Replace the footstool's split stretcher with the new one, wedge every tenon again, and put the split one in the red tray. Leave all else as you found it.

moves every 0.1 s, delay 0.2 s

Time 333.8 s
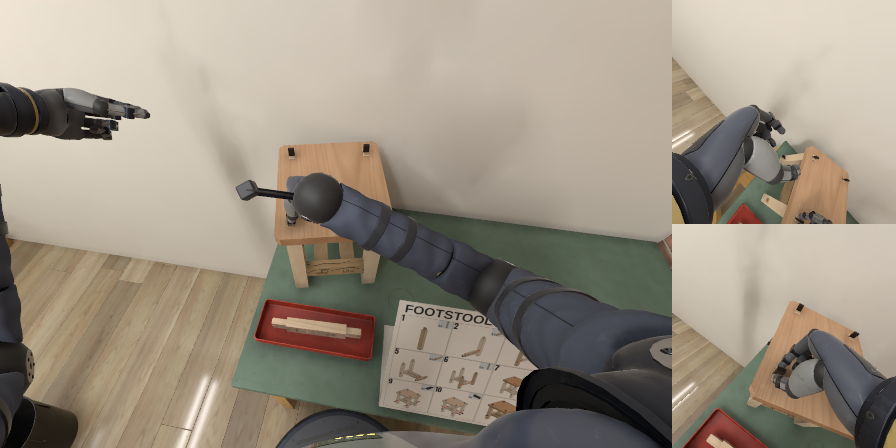C554 R479627354474596503495496600001t515535624i516557626m506544574r490540566l479539559e565609304 L418575370579545541559462429037t515489625i515418625m506457574r490460566l479461559e398596270 E486554

Rt500504500
Rt500503499i501494498
Rt501506498i502488497m500500497r500500498l500501498
Rt501508497i502486496r500500497l501500497
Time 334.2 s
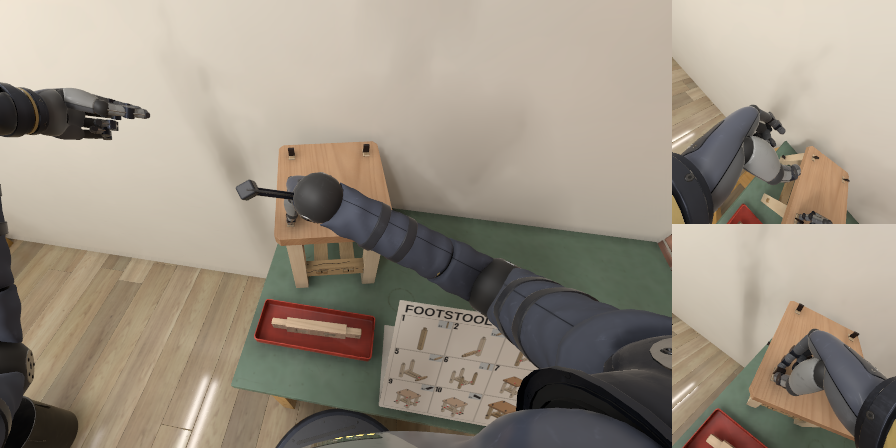C554 R479627354474596503495496600000t515537625i516556626m506544574r490540566l479539559e565609304 L418575370579546541559462429037t515489625i515418625m506457574r490460566l479461559e398596270 E486554

Rm501500497
Rt501509497m501500497r500500497l501500497
Rm500500497r500500497
Rm500500497l500500498
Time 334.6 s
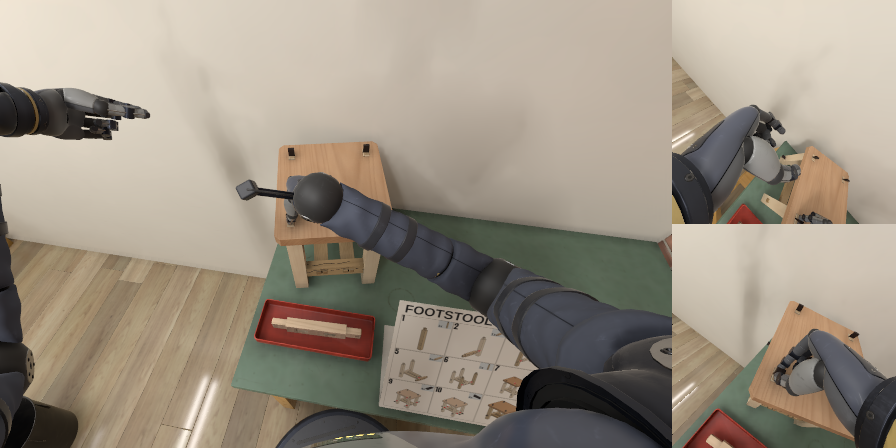C554 R479627354474596503495496600000t515537624i516553626m506544571r490540563l479539557e565609304 L418575370579546541559462429037t515489625i515418625m506457574r490460566l479461559e398596270 E486554

Rm500500497r500500497l500500498
R500499499
R500496499m500500497r500501497l500501498
R500492499
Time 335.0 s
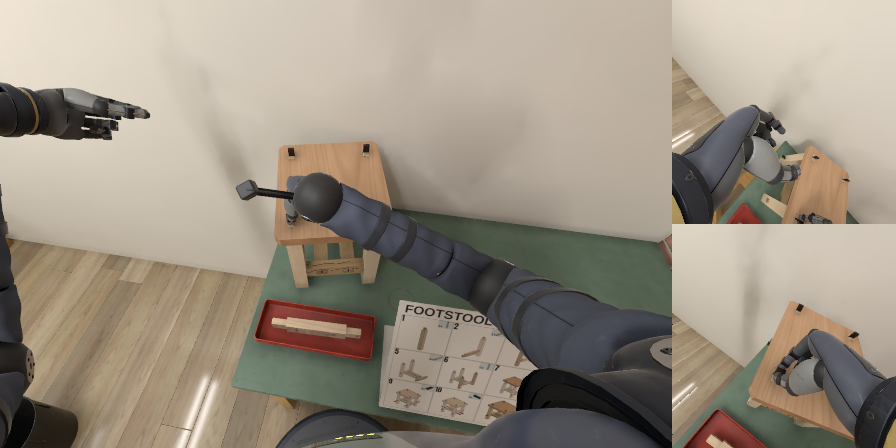C554 R479627354474596503495496600000t515537624i516553626m507544567r490540560l479539554e565609304 L418575370579546541559462429037t515489625i515418625m506457574r490460566l479461559e398596270 E486554

R500488499m500500497r500501498
R500486499m500501498r500501498l500501499
R501485500
R501488501
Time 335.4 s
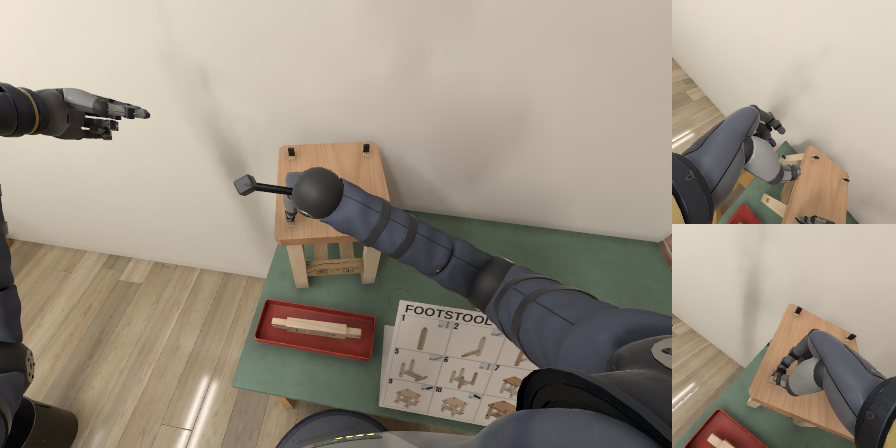C554 R479623354474596503495496600000t515537624i516553626m507544564r490541557l479540552e565609305 L418575370579545541559462429037t515489625i515418625m506457574r490460566l479461559e398596270 E486554

Rt501510496r499502499l500501499
R500499500
hold
hold
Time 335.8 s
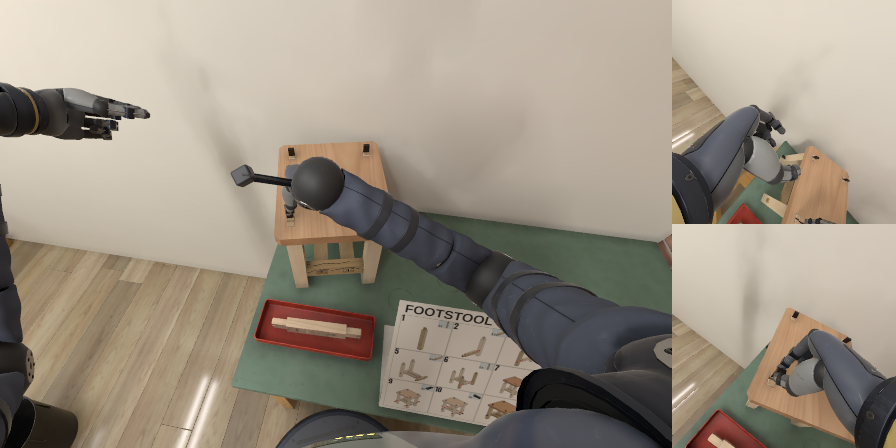C554 R479620354474596503495496600000t515537624i516553626m506545563r490543556l478541551e564607306 L418575370579545541559462429037t515489625i515418625m506457574r490460566l479461559e398596270 E486554

R506490502
R513481505499501501500
R528480510497502501500
R541485513495503501500e528491504
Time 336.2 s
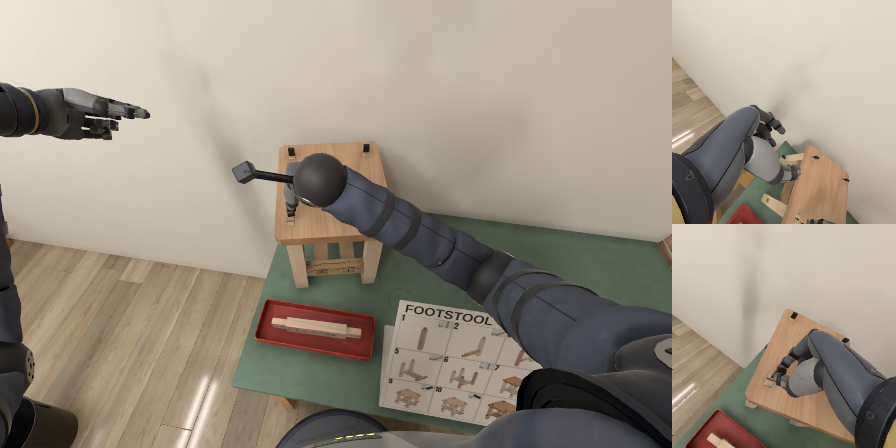C554 R480617355474596503496496600000t515537624i516553626m506545563r490543556l478542551e564607307 L418575370579545541559462429037t515489625i515418625m506457574r490460566l479461559e399596270 E486554

R551488512495504501500e537491500
R554490510495503501500e540492495
R556494507495503501500e542493489
R556496504496503502500e544492484
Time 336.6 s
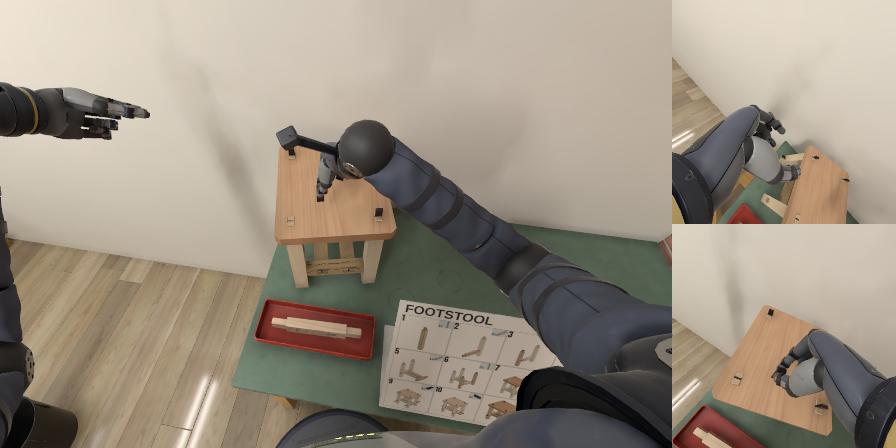C554 R498610359472596498500502600000t515537624i516553626m506545563r490543556l478542551e575603308 L418575370579545541559462429037t515489625i515418625m506457574r490460566l479461559e398596270 E486554

R556499500497503502500
R556501498497502502500
R556503496497502502500
R556505494497502502500
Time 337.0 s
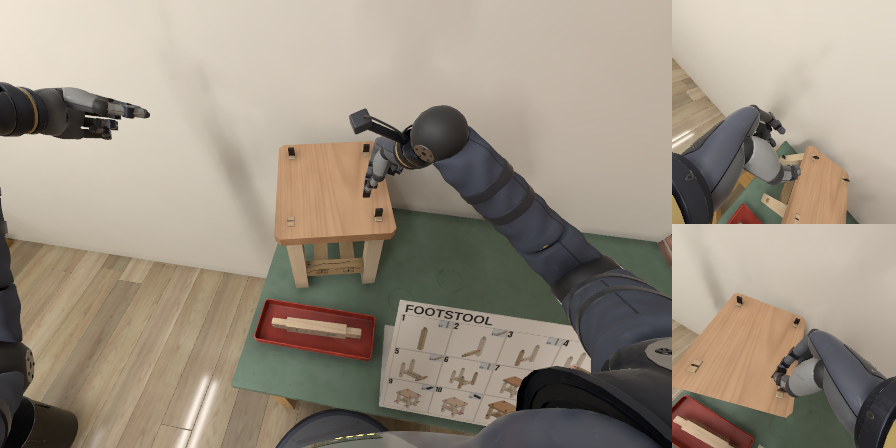C554 R522609360469595494504508600000t515537624i516553626m506545563r490543556l478542551e594600301 L418575370579545541559462429037t515489625i515418625m506457574r490460566l479461559e398596270 E486554

R555507492497502503500
R555508490498502503500
R554509489499502503500
R553510487499502502500
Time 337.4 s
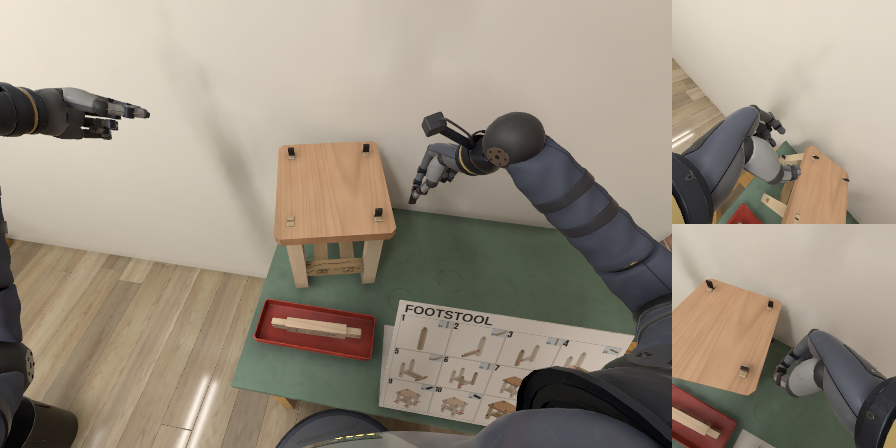C554 R549612357464593491507513599000t515537624i516553626m506545563r490543556l478542551e617592282 L418575370579545541559462429037t515489625i515418625m506457574r490460566l479461559e398596270 E486554

R553512486499502502500e523485454
R552513485499502502500e512497454
R552514483499502502500
R552515482499502502500
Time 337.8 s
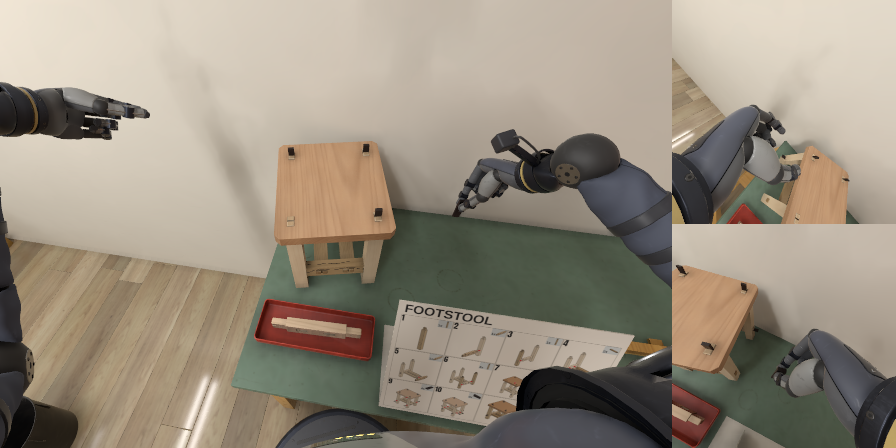C554 R568616352461592491509514599000t515537624i516553626m506545563r490543556l478542551e626585267 L418575370579545541559462429037t515489625i515418625m506457574r490460566l479461559e398596270 E486554

R551516480500501502500
R550517480500501502500
R550518479500502502500
R549519478500502502500
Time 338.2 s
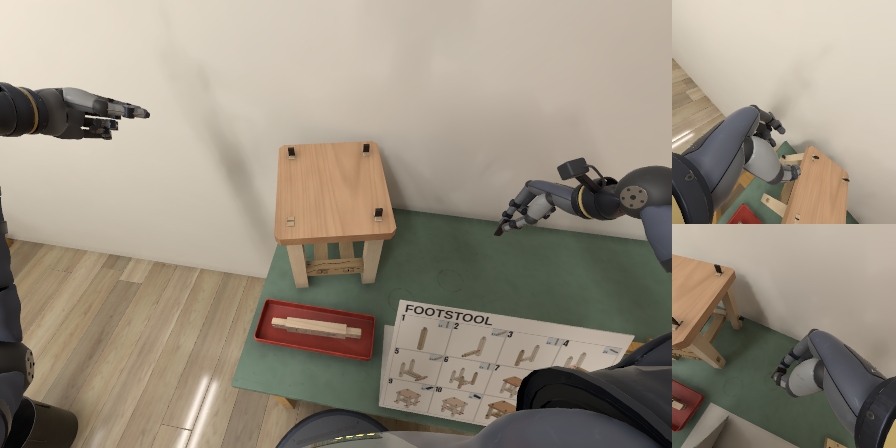C554 R590622344458590492511514598000t515537624i516553626m506545563r490543556l478542551e626589249 L418575370579545541559462429037t515489625i515418625m506457574r490460566l479461559e398596270 E486554

R547519476501501502500
R546519476501501502500
R546520475501502501500
R545521473502502500500
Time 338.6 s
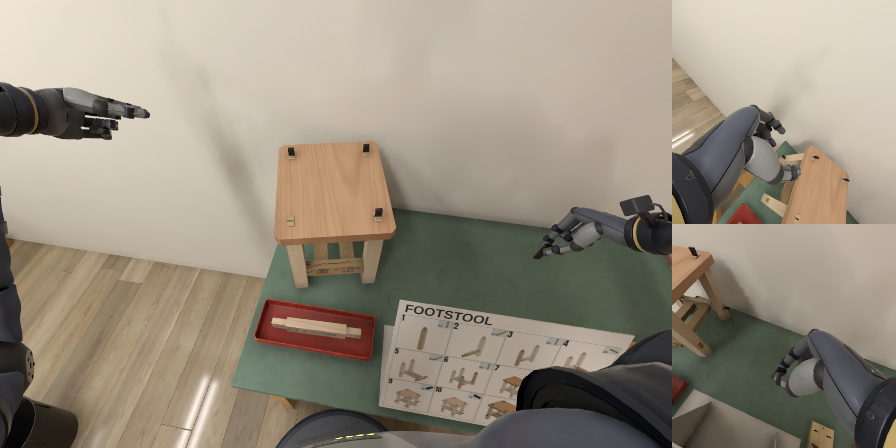C554 R611630334454589494513513598000t515537624i516553626m506545563r490543556l478542551e622592236 L418575370579545541559462429037t515489625i515418625m506457574r490460566l479461559e398596270 E486554

R543522471502502500500
R541523470502502500500
R539524469503502499500
R536525466503503498500
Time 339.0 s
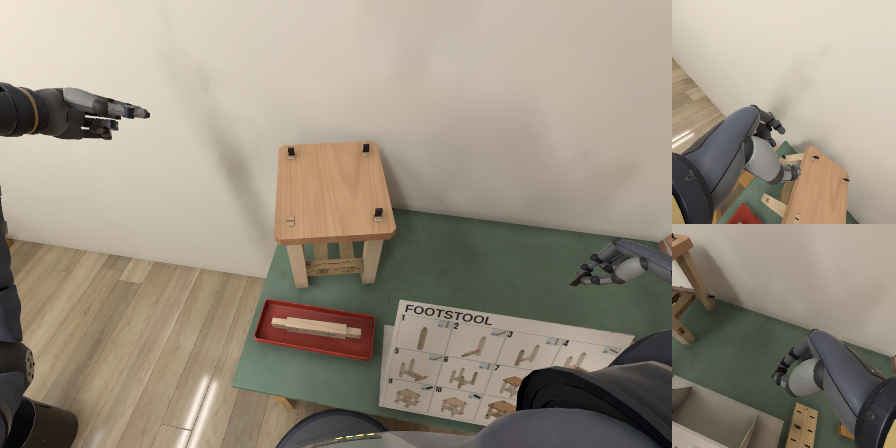C554 R630639323453588498515511598000t515537624i516553626m506545563r490543556l478542551e618595228 L418575370579545541559462429037t515489625i515418625m506457574r490460566l479461559e398596270 E486554

R531527462504503497500
R526529460504503495500
R518531458504504494500
R509532457503504494500
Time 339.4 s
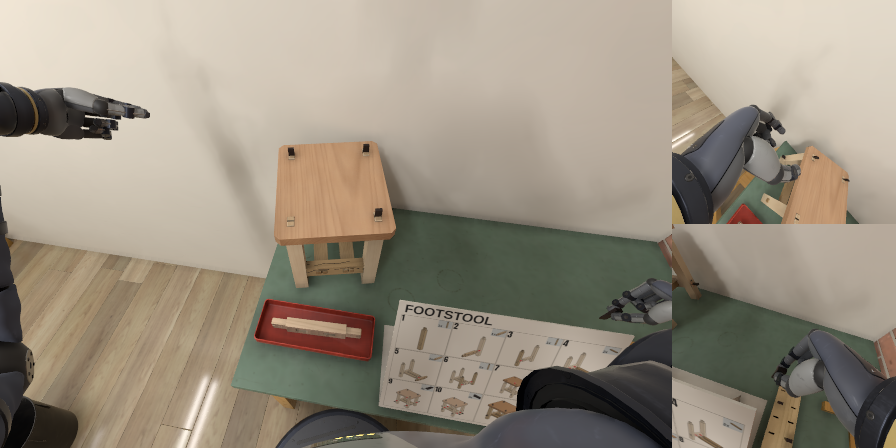C554 R644650308456589505520504598000t515537624i516553626m506545563r490543556l478542551e614598222 L418575370579546541559462429037t515489625i515418625m506457574r490460566l479461559e398596270 E486554

R501534456503503494500
R496535457502502493500
R493536459501502494500
R490535462500501496500
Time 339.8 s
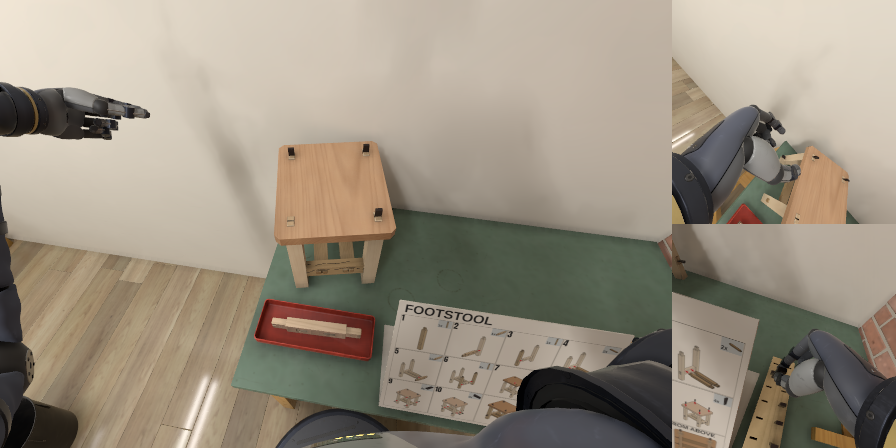C554 R648665290464593511525498597000t515537624i516553626m506545563r490543556l478542551e604602214 L418575370579546541559462429037t515489625i515418625m506457574r490460566l479461559e398596270 E486554

R490531467500500497500
R492527473
R494522479499500499500
R496519484499500500500
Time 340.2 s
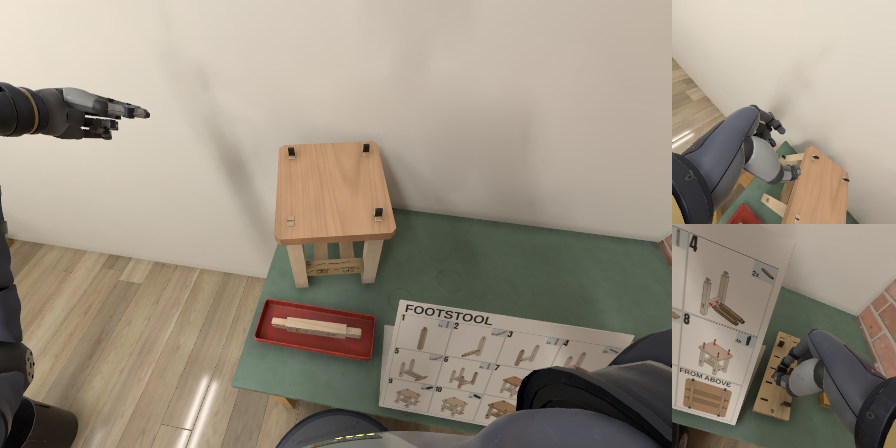C554 R644679274470595512526496597000t515537624i516553626m506545563r490543556l478542551e593606208 L418575370579546541559462429037t515489625i515418625m506457574r490460566l479461559e398596270 E486554

R500520490500500503500
R503520496501500506500
R503513501501500505500
hold
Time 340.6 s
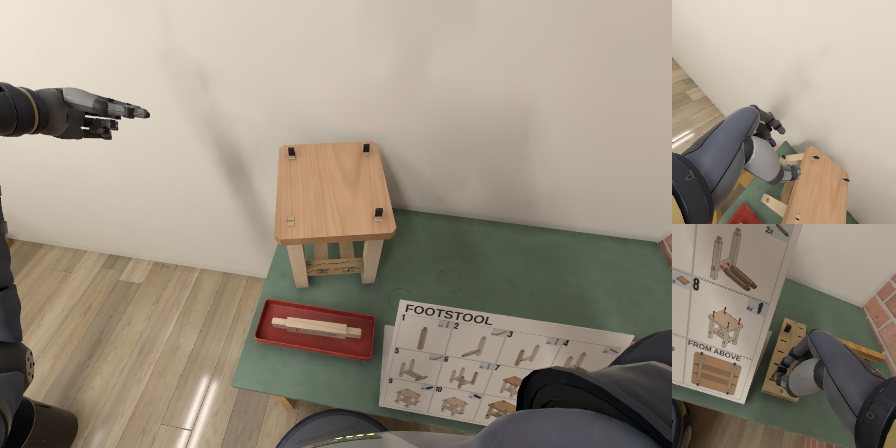C554 R643689268466593513526496597000t515537624i516553626m506545563r490543556l478542551e593609212 L418575370579545541559462429037t515489625i515418625m506457574r490460566l479461559e399596270 E486554

hold
hold
hold
hold
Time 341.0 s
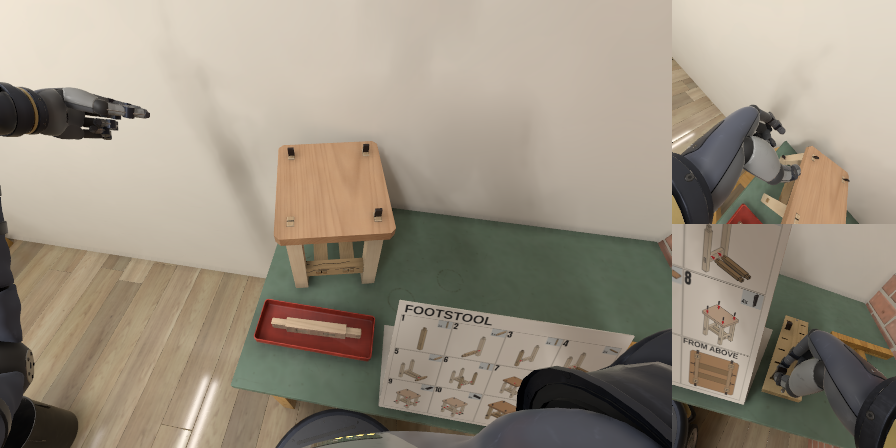C554 R643690269464593513526496597000t515537624i516553626m506545563r490543556l478542551e593609213 L418575370579546541559462429037t515489625i515418625m506457574r490460566l479461559e398596270 E486554

R501502500
R500504501501501501500
R500504501502501501500
R500504501503501500500
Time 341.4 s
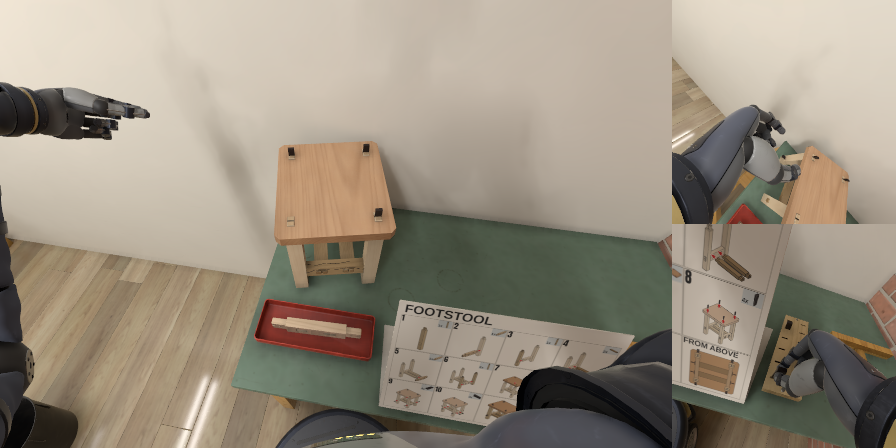C554 R643691269464592514526496596000t515537624i516553626m506545563r490543556l478542551e593610214 L418575370579546541559462429037t515489625i515418625m506457574r490460566l479461559e398596270 E486554

R501504501
R500505500
R500505500500500498500
R498504501500500496500
